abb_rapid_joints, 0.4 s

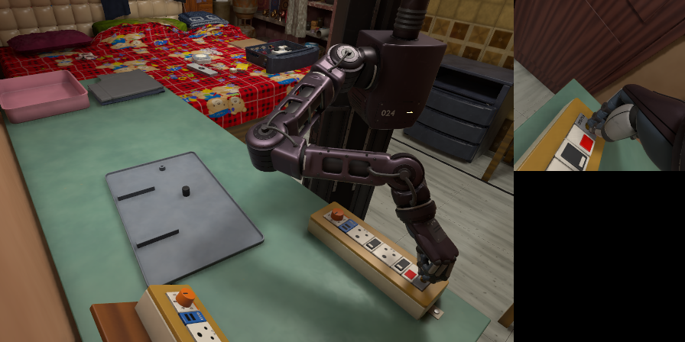R joints 62 49 -67 114 50 -66 33, 516 -113 73, 8 -4 -100, 86 50 5, 0, tips 12 34 104, 20 40 105, 5 45 105, -8 34 53, -18 33 48. Torso joints 582. Base. Camera 845 -505 568, -80 15 -58, 15 99 4
MoveAbsJ [62.1,48.7,-67.3,114.1,49.5,-65.8,32.6], vmax, fine, tool0;
g_MoveTo 0.0;
Set_thumb [12.4,34.3,104.3];
Set_index [19.8,39.7,104.8];
Set_middle [5.3,44.8,105.5];
Set_ring [-8.3,33.8,52.9];
Set_little [-17.8,32.9,48.0];
Set_torso [582.3];
Set_base [0.0,0.0,0.0];

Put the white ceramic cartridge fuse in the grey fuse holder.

MoveAbsJ [62.2,48.8,-67.2,114.3,49.6,-66.0,32.7], vmax, fine, tool0;
g_MoveTo 17.0;
Set_thumb [12.5,22.1,104.3];
Set_index [19.9,54.0,104.9];
Set_middle [5.4,56.2,104.6];
Set_ring [-8.3,33.8,54.9];
Set_little [-17.9,32.9,48.8];
